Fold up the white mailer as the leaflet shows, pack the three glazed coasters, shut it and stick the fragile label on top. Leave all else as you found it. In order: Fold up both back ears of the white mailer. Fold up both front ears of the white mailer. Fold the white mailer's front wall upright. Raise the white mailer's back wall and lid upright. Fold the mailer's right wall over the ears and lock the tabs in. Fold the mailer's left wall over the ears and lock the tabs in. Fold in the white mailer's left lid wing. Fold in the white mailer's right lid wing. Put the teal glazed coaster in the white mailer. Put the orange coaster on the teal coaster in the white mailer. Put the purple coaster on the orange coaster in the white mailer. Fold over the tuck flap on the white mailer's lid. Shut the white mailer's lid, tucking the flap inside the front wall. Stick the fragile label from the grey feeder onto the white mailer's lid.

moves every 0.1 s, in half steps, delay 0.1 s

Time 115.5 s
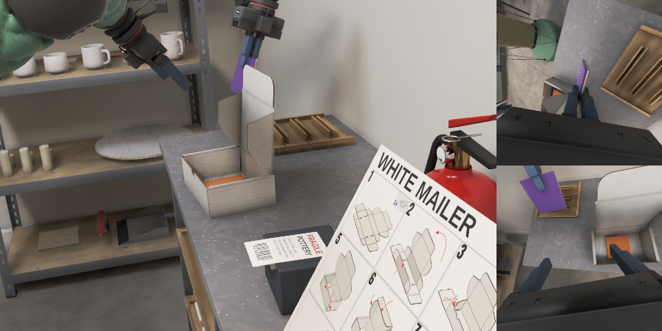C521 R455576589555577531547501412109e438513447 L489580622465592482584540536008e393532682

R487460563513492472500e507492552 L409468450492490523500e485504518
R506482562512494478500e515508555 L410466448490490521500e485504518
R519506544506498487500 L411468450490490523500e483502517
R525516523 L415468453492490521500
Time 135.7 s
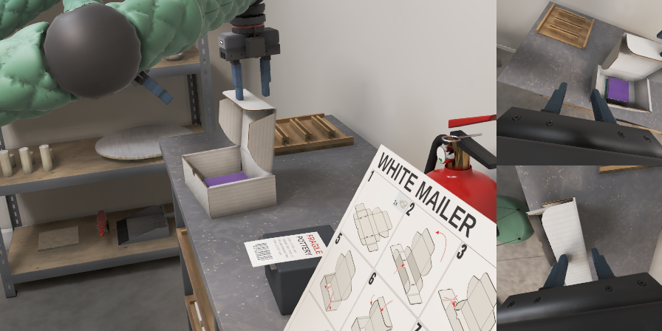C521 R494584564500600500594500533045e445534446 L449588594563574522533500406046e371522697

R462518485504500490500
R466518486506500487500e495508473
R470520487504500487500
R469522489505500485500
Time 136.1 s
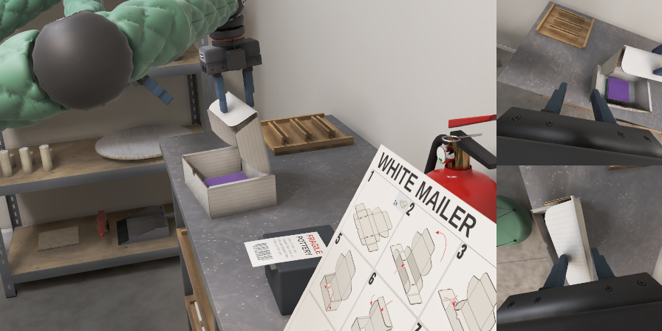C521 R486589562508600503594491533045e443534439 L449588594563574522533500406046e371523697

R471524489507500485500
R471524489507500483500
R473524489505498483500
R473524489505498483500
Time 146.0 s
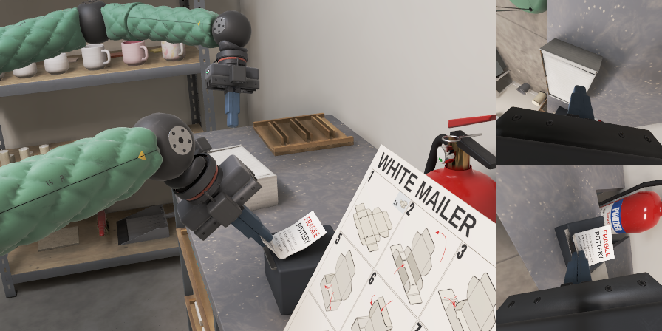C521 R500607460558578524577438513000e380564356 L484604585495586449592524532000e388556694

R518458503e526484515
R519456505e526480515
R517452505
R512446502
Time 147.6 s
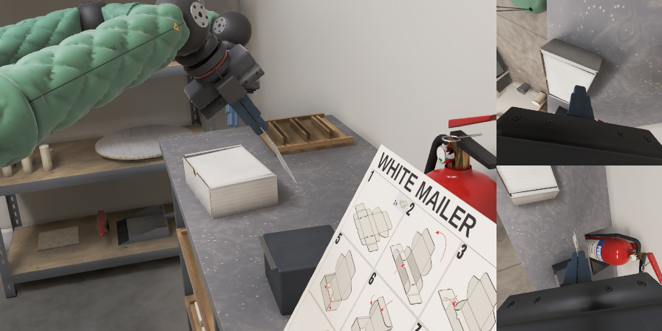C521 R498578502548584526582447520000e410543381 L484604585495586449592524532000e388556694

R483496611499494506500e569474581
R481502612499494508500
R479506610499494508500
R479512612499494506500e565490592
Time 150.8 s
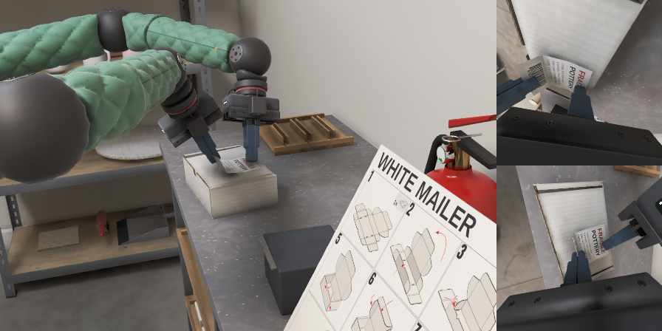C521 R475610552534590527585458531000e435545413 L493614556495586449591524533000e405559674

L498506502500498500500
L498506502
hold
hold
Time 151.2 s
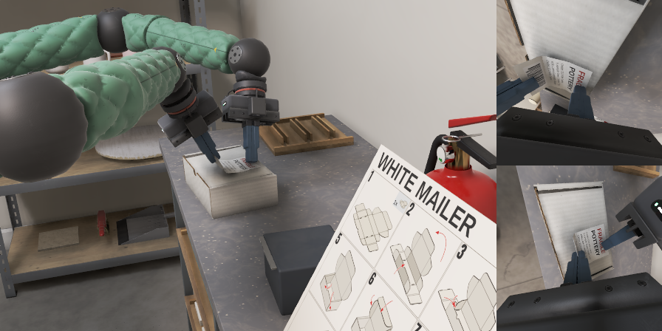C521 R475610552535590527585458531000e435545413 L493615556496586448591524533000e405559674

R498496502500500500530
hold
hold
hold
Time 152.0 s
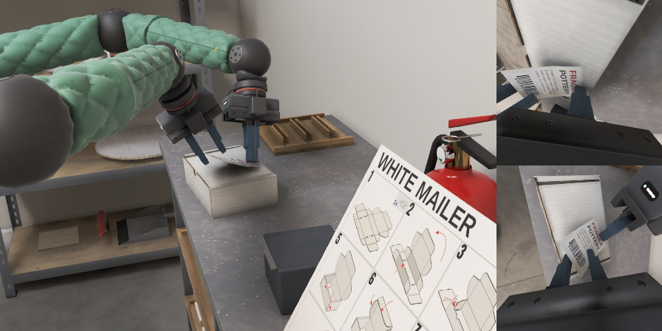C521 R475605545535590527585458531030e432545408 L493614557496586448591525533000e405559674

R499450411 L463478490
R501452415 L448498485
R503456415 L453514488
R504456416e449506442 L477516494
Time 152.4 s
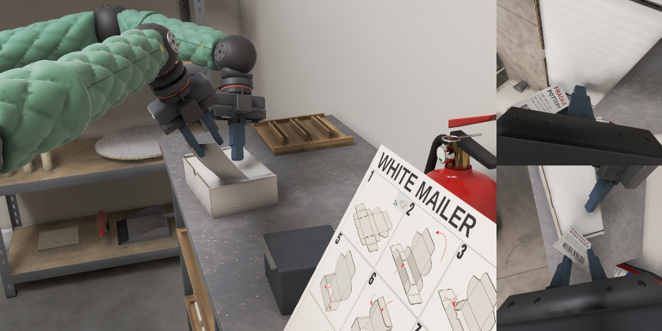C521 R476593523535590528585457531030e417544388 L484613553496586449591524534000e403557677

R502466431 L494514499
R499482469 L498510502
L497506504
L497506504
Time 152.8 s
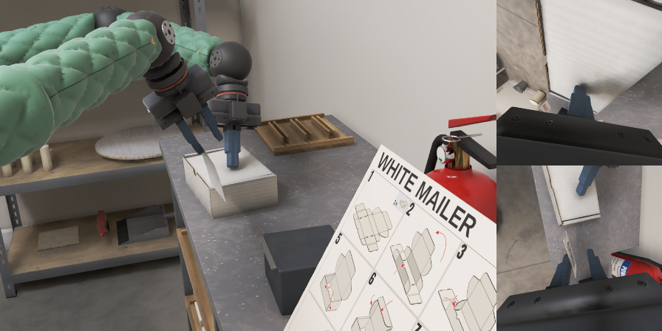C521 R476589514535590528585458531030e411544382 L483615553496586448591524534000e403559677

hold
L498506502
L498502502
L498494502
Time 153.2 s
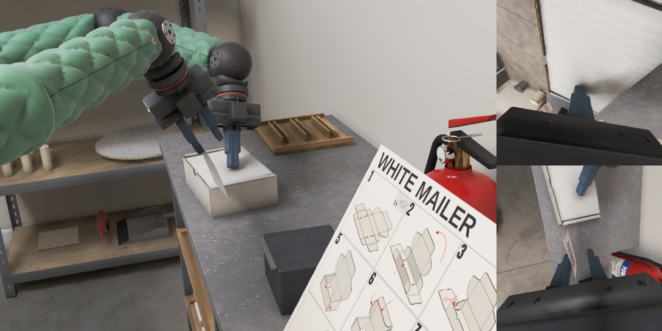C521 R476589514535590528585458531030e411544382 L483615553496586448591524533000e403559677

L490484498
L477474494e503488494
L463478490e500488498
L454494486e500498500
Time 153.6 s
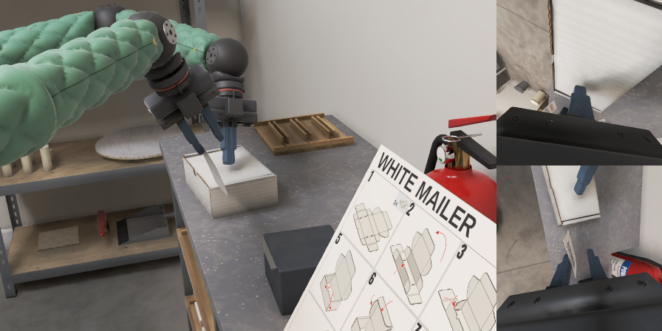C521 R476589514535590528585458531030e411544382 L479612552496586449591524534000e402556678

L461512489
L481516495
L496516501
R498498502 L498512502
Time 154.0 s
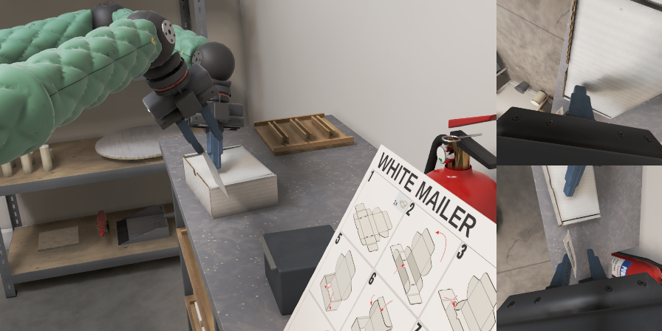C521 R476589514535590527585458531030e411544382 L475615550496586449591524534000e401556679

L498506502
hold
L498506502
hold
L498500502
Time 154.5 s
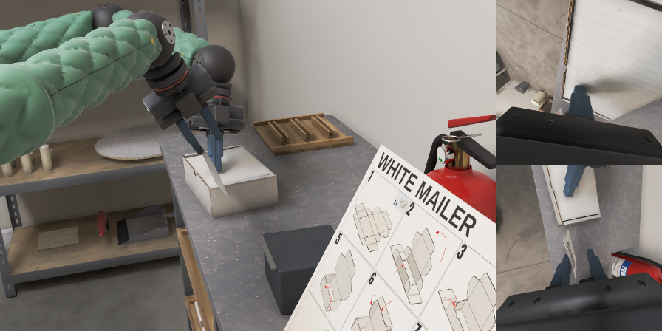C521 R476589514535590528585458531030e411544382 L475616550496586448591524533000e401557679

L498492502
L498470502
L498442502
L496440499
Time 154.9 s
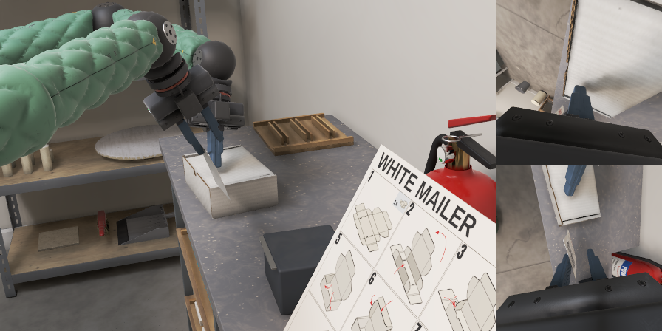C521 R477589514535590527585458531030e411544382 L475610550496586449591525534000e401555679

L496468499
hold
hold
hold
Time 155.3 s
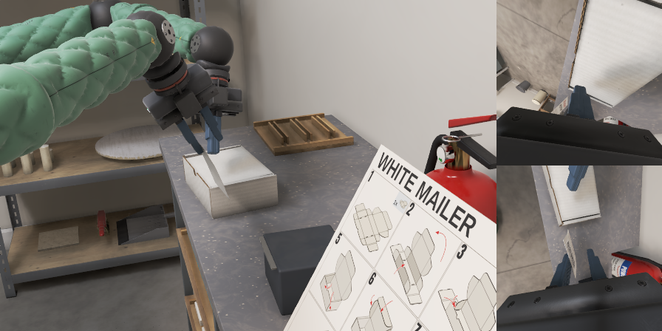C521 R476589514535590528585458531030e411544382 L475606550496586449591524534000e401553679

L498496502
hold
R495494503
R495494503
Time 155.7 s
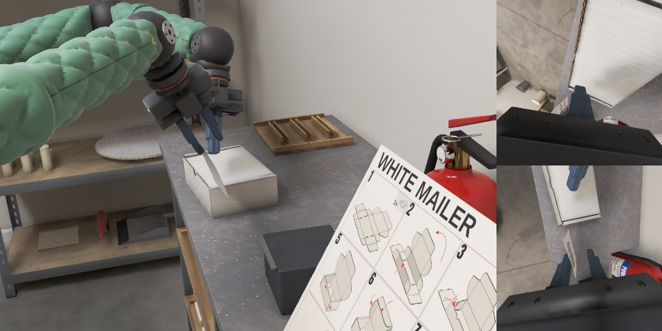C521 R476589514535590528585458531030e411544382 L475606550496586449591524534000e401553679

hold
hold
R498496502500500500470 L508494546e489508514
L520490593e471512538
L525488614e466516543
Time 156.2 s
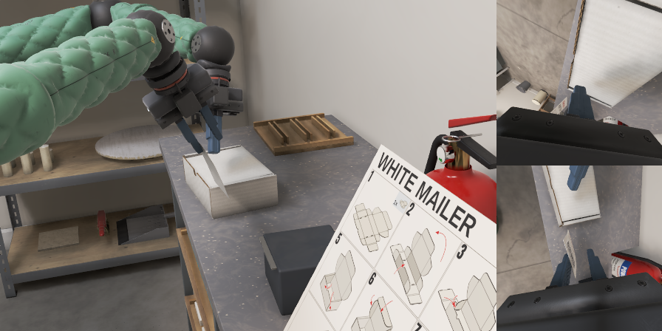C521 R476589514534590528585458531026e411544382 L476606556496586449591524534000e397553684

R499496508 L523490612e469518537
R507490530498500500500 L524490606e472516532
R517478556496502497500 L523490599
R524476575496502497500 L515494566
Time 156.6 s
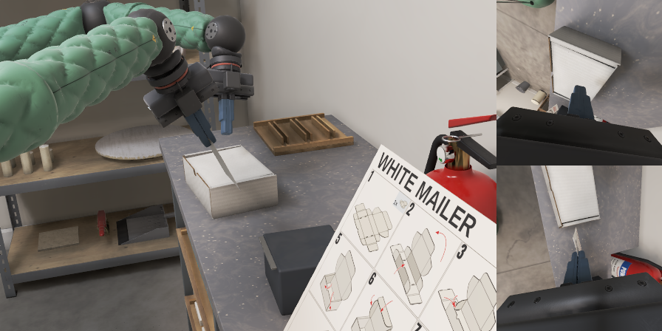C521 R477588517535590527585458531000e413543384 L481604577496586448591525534000e390555691

R523482579496502499500e559474579
R523490577496502499500e557474583 L498496502
R523494579496502497500
R525500581496502497500
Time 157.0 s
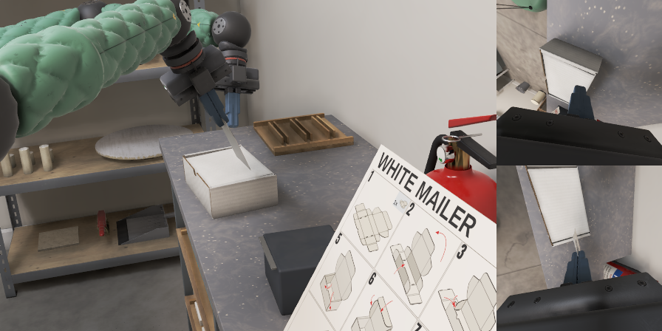C521 R483585533536590524585458531000e424537400 L484604585496586448591525533000e388556694

R526500584496502497500
R526500584496502497500e549490594
R523500577496502497500e541488590
R513498545e527500557
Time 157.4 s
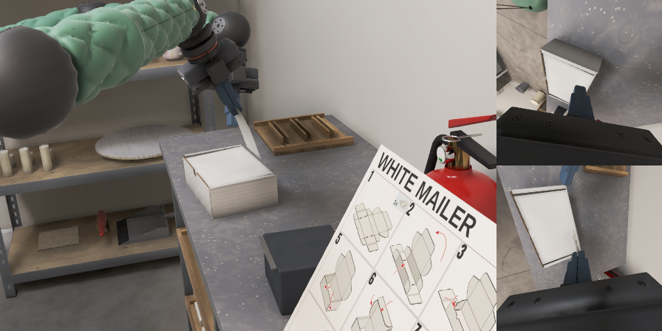C521 R489586553537591520585458531000e436532422 L483604585496586449591525533000e388555694

R502496514
R496494497500500498500
hold
hold
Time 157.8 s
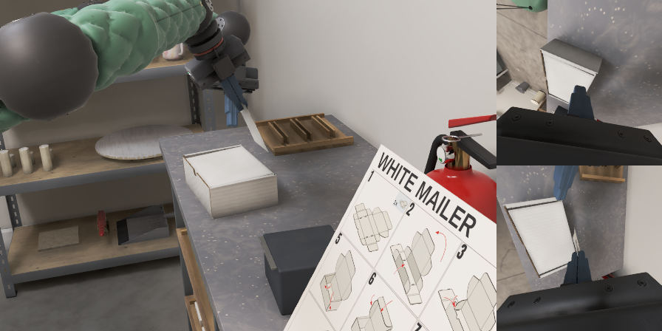C521 R490585557538590519585458531000e437532424 L483604585496586449591524533000e387555694

hold
R500498500 L500498498
R500498498 L500498498
L500498498
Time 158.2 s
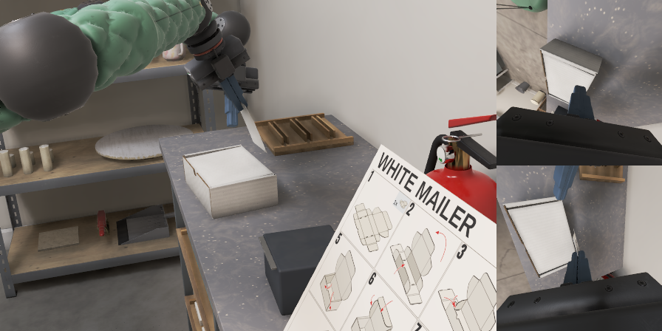C521 R491586557538590519585458531000e437532424 L484604585496586449591525533000e388555694

R498498498
hold
hold
R486524498498502500500
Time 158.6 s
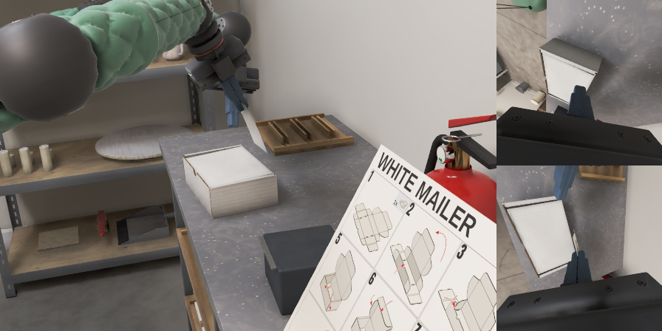C521 R491586557538590519585458531000e437532424 L484604585496586449591524533000e388555694

R472548495496504499500
R463548492
R458540487e501516492 L499498492
R456538482 L509502459
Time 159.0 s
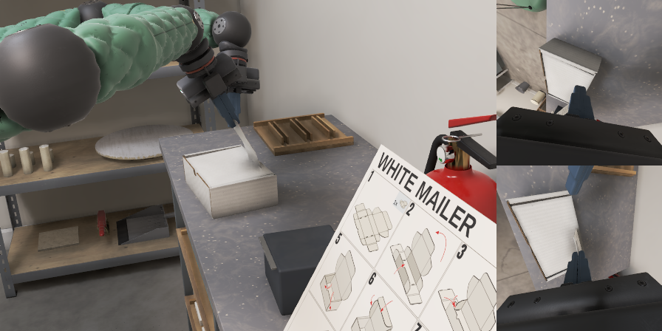C521 R485595556539591517585458530000e438535423 L484604585496586448591525533000e388555694

R460540485 L519508424
R468546486 L526512405
R473550489 L529514403500502498500e563508428
R481542493 L526526411e559512429
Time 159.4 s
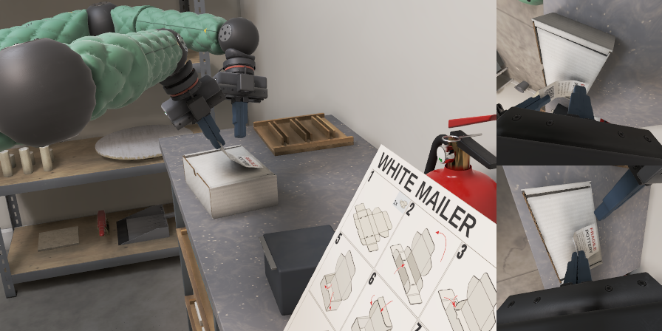C521 R477605553539591517585458530000e437538420 L489606569496586449591525533000e396556685

R487528496 L521538425
R492510499 L511534459
R496502501 L500522486
L498512502
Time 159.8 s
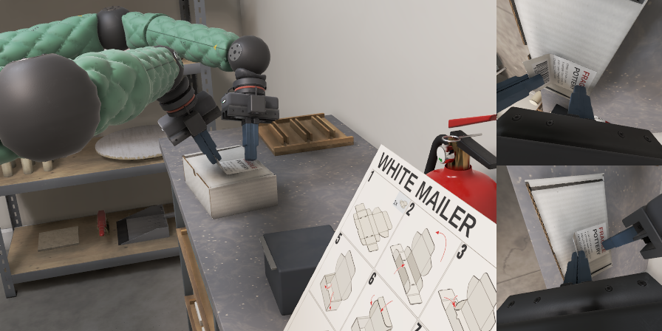C521 R476611552539591517585458530000e438542419 L493614556496586449591524533000e405559674

L497508504
L498510502
L498512502
hold
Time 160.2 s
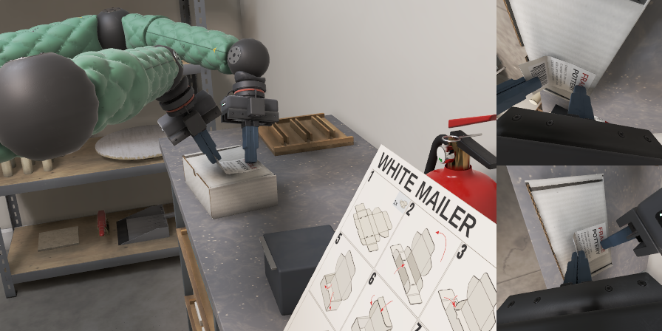C521 R475610552539590517585457530000e438542419 L493615556496586448592524533000e405559674

hold
R498498500498500500540
R498498500498500500540
R498496500500500500540 L498512502
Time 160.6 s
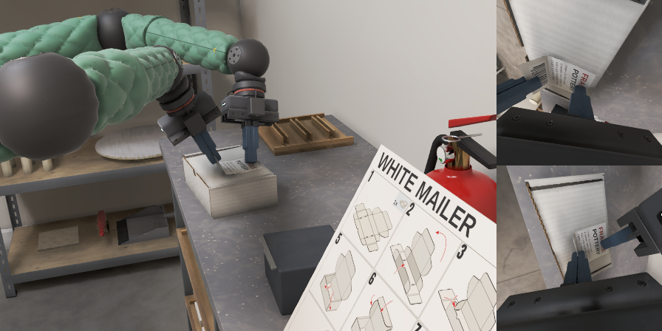C521 R475611552539590517585458530008e438542419 L493615556496585448592524533000e405559674

R498496502500500500525
hold
hold
R496496499
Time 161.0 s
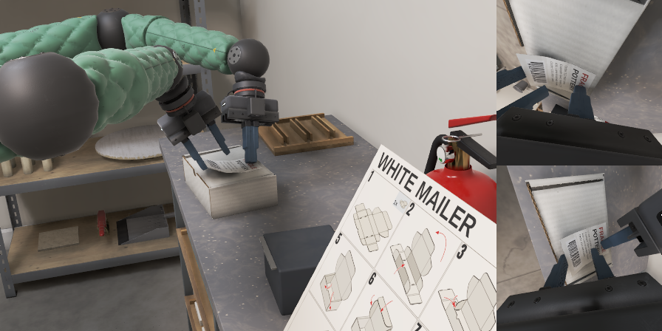C521 R475610552539591517585458530044e438542419 L493615556496585448592524533000e405560674

R489494496
R485494495
R485494495
R485494495
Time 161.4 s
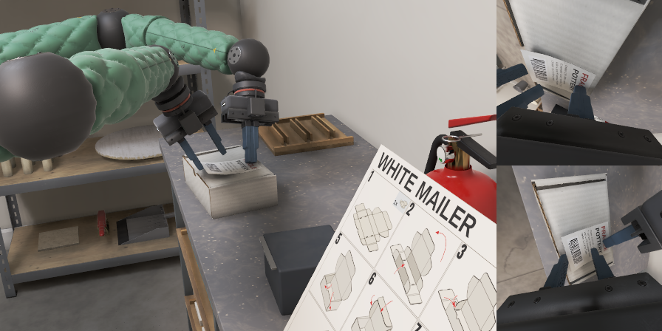C521 R473610551539591517585458530044e437541418 L493615556496585448592524533000e405560674

R484492497e500496500
R482488497
R481478495
R481474493
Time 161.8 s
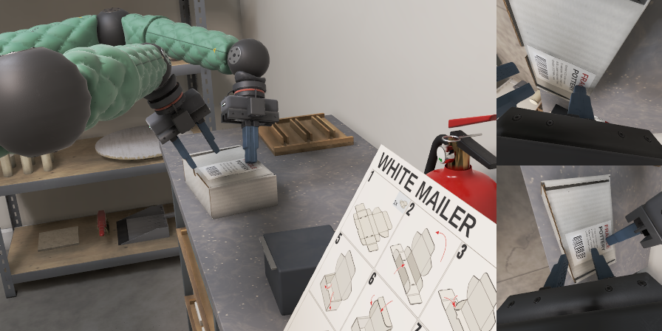C521 R469608550539590517585458530044e436539417 L493615556496585448592524533000e405560674

R479470494
R482478497
R490488498
hold
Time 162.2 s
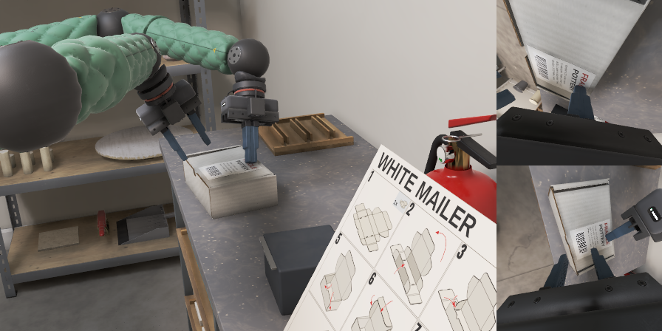C521 R466603549539590517585457530044e435538415 L493615556496585448592524533000e405560674

hold
R510484467500500500536 L498504502
R520470432e466504439 L496494501
R521462414e455502429 L489482496
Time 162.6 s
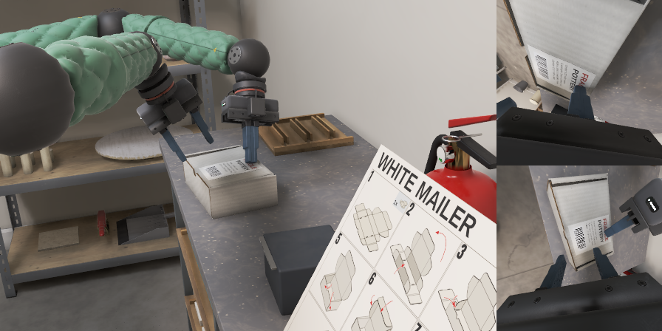C521 R469601541539591517585458530074e430538408 L493615556496585448591524533000e405559674

R518464420e459508434 L477472492
R520462420e458512436 L455482488
R520464422e459514442 L444504484
R522466421e457514444 L457516489
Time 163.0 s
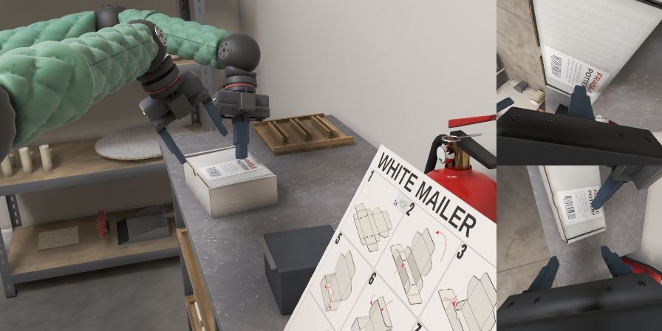C521 R474593523539590517585458530080e419539392 L485613554496586449591524533000e403557677

R521468428e462512453 L485514495
R514478454 L498514502
L500512502
L500510502
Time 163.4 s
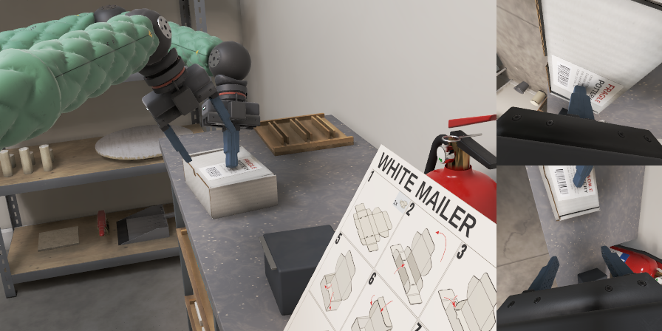C521 R477589513539590517585458530080e413540385 L483615553496586449591524533000e403558677

R497498504 L500512502
L498512502
hold
L498504502
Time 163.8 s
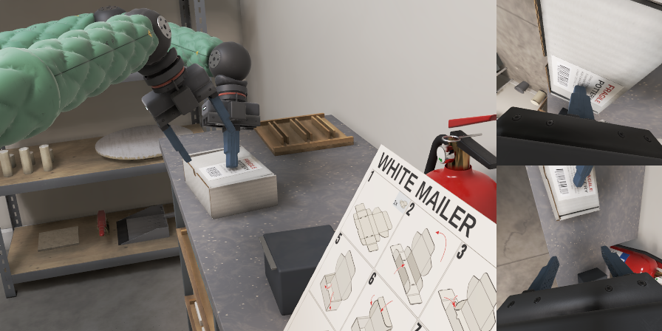C521 R477589513539591517585458530080e413540385 L483615553496585448592524533000e403559677

L496494499
L485482495
L469474491
L457482489e498488502
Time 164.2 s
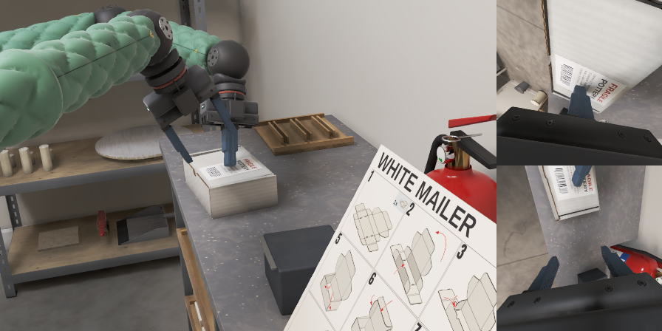C521 R477590513539591517585458530080e413540385 L481613552496586449591524533000e403558677

L456500486
L471514491
L488520498
L498516502
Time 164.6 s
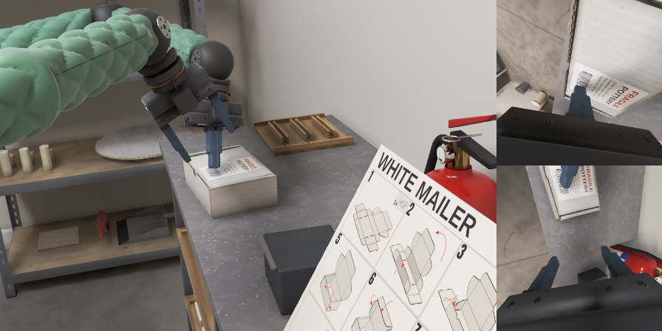C521 R477589513539591517585458530080e413540385 L474615550496586449591524533000e401556679

L498510502
L498510502
L498512502
hold
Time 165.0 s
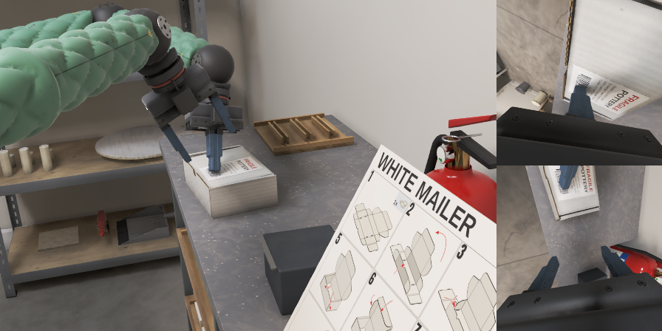C521 R477589513539591517585458530080e413540385 L474615550496586448592524533000e401557679

hold
L498502502
L498488502
L498460502
L498434502
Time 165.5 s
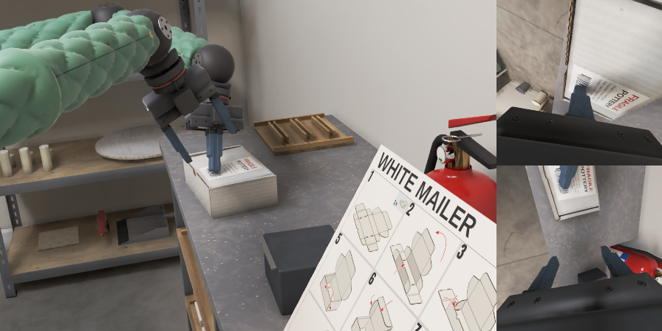C521 R477590513539591517585458530080e413540385 L474615550496586448591524533000e401557679

L496448501
L496480499
hold
hold
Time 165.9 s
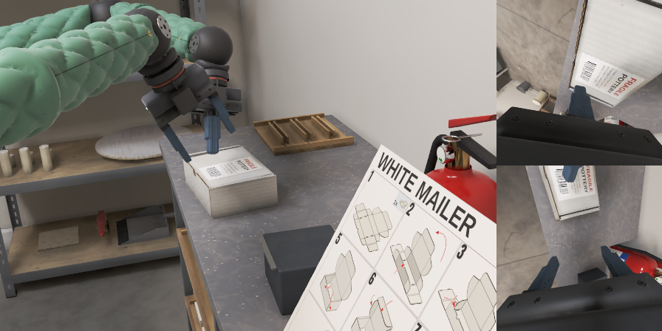C521 R476589513539590517585457530080e413540385 L474606550496586449591524533000e401553679

hold
hold
R495496503 L495496503
R495496503 L495496503
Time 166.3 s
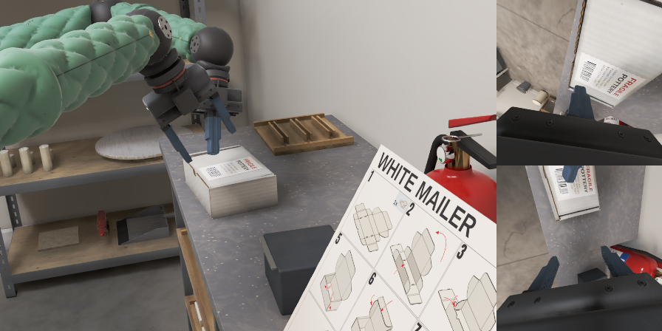C521 R477589513539591517585458530080e413540385 L474606550496586449591524533000e401553679

hold
R498496502
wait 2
L474484532500500500540e482496521
L451470561500500500540
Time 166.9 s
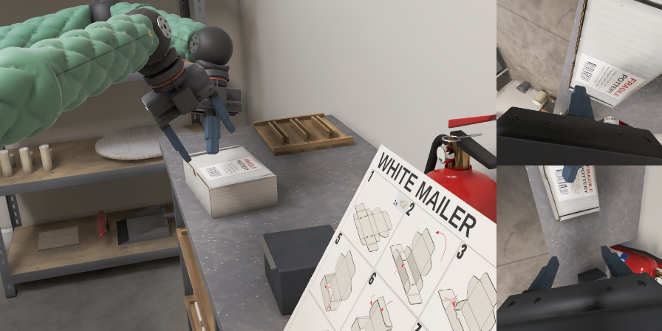C521 R477589513539591517585458530080e413540385 L474606550496586449591524533000e399552682

L440460577500500500540
L441464573500500500540
L445466572500500500540
L445466572500500500538e440498553
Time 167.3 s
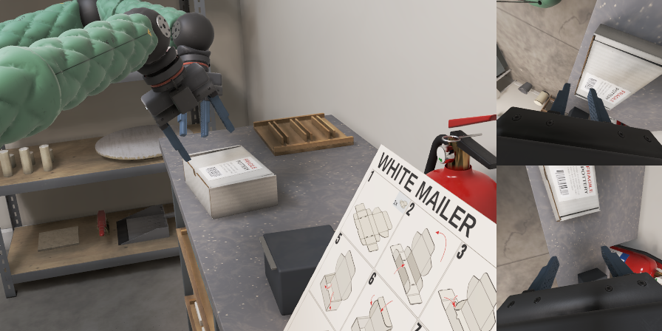C521 R476589514539590517585458530080e413540385 L463600564496586449591523533042e388550692

L445466570e439496550
L443464569e437500548
L443464573e435502546
L448468568e438504542
